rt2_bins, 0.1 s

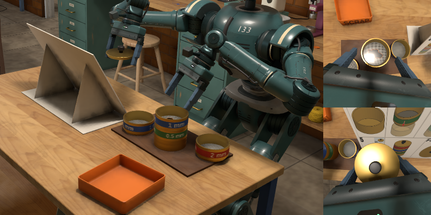R 463 -191 193, 40 10 -91, 26 -97 1, 102. L 482 124 159, 55 -14 -82, -24 -97 0, 110. Base. Camera 1450 1095 762, -62 -67 -42, -75 66 5

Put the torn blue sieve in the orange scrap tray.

0 128 128 128 128 128 128 42 130 128 123 128 128 128 0 128 128 128
